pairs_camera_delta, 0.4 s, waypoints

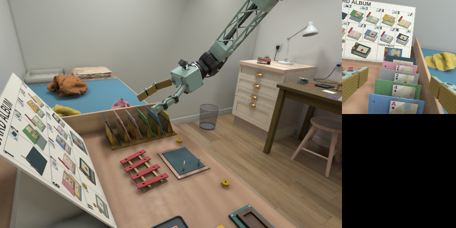R -95 -44 797, -80 54 -24, -48 -36 80, 144. Base. Camera 1218, 3 -92 -40

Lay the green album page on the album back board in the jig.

position x=-20 y=+32 z=+4 rotation rx=+0.2 ry=+0.5 rz=+0.6 | base forward=+0 left=+0 turn_left=+0.0
